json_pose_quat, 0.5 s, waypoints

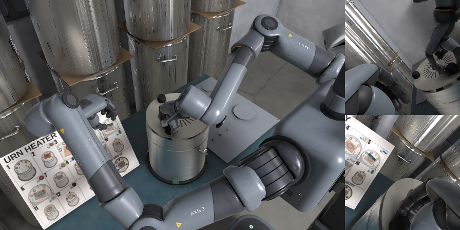R 432 196 288, -1 -1 -100, 97 -22 -1, 26, tips 14 25 123, 25 68 124, 6 67 124, -14 43 56. L 523 367 373, 10 -33 -94, -26 90 -35, 20, tips 17 -29 123, 25 -65 125, 6 -65 124, -14 -66 121. Base. Camera -51 625 991, 52 -48 -70, -67 -74 0
{"right": {"position": [0.432, 0.196, 0.288], "rotation": [0.001, 0.782, 0.623, -0.006], "gripper": 0.026, "thumb": [0.014, 0.025, 0.123], "index": [0.025, 0.068, 0.124], "middle": [0.006, 0.067, 0.124], "ring": [-0.014, 0.043, 0.056]}, "left": {"position": [0.523, 0.367, 0.373], "rotation": [0.026, -0.140, 0.974, -0.174], "gripper": 0.020, "thumb": [0.017, -0.029, 0.123], "index": [0.025, -0.065, 0.125], "middle": [0.006, -0.065, 0.124], "ring": [-0.014, -0.066, 0.121]}, "base": [0.000, 0.000, 0.000]}

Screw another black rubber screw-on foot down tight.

{"right": {"position": [0.431, 0.198, 0.288], "rotation": [0.000, 0.374, 0.928, -0.005], "gripper": 0.034, "thumb": [0.014, 0.020, 0.123], "index": [0.026, 0.071, 0.124], "middle": [0.006, 0.070, 0.124], "ring": [-0.013, 0.042, 0.056]}, "left": {"thumb": [0.017, -0.028, 0.124], "ring": [-0.015, -0.065, 0.121]}}
